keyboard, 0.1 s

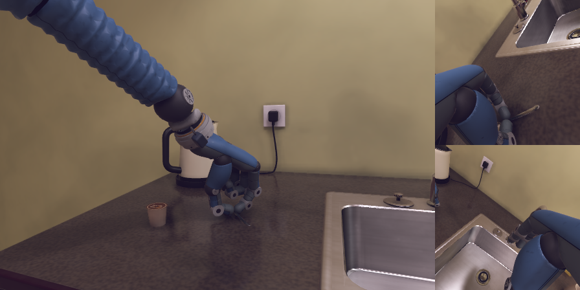R 392 -17 375, 0 100 0, 25 0 97, 154, tips 26 -17 196, 37 167 199, 7 168 200, -22 168 194. L 29 273 695, -6 99 12, -86 2 -52, 0, tips 29 -60 176, 33 -87 179, 11 -70 120, -19 -64 107. Camera 279, -1 14 99, 100 4 0

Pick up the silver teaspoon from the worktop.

L> r1
